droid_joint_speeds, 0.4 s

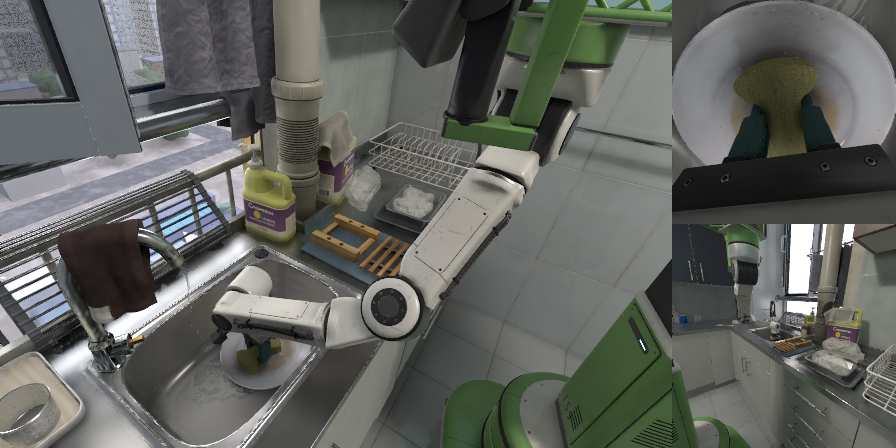R joints -67 46 88 64 -49 -74 107, 776 183 24, 0 -1 -100, 94 -33 0, 36. Torso joints 468. Base. Camera 463 623 780, 24 -79 -57, -94 -32 6

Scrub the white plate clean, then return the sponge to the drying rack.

[0.01, -0.09, 0.04, 0.21, 0.11, -0.09, -0.64, 0.64, -0.001, 0.000, 0.000, 0.000]
